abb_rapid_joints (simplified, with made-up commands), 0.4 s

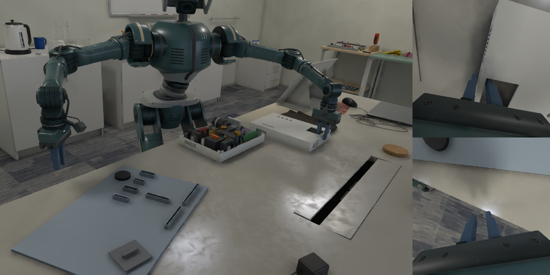R joints 72 70 -78 61 -92 82 -71, 456 -582 72, 0 1 -100, 88 -48 0, 21. L joints 77 62 -90 68 88 -77 -62, 501 480 40, 0 1 -100, -93 -37 0, 20. Torso joints 333. Base. Camera 1443 -639 578, -80 45 -40, 46 88 7
T_ROB_R: MoveAbsJ [71.6,70.5,-78.3,61.3,-92.2,82.2,-70.9], v10, fine, tool0;
T_ROB_R: g_MoveTo 21.2;
T_ROB_L: MoveAbsJ [76.6,61.7,-90.5,68.1,88.2,-76.6,-61.8], v10, fine, tool0;
T_ROB_L: g_MoveTo 19.9;
Set_torso [332.6];
Set_base [0.0,0.0,0.0];

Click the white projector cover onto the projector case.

T_ROB_L: MoveAbsJ [76.7,61.7,-90.5,68.2,88.2,-76.7,-61.7], v10, fine, tool0;
T_ROB_L: g_MoveTo 0.0;
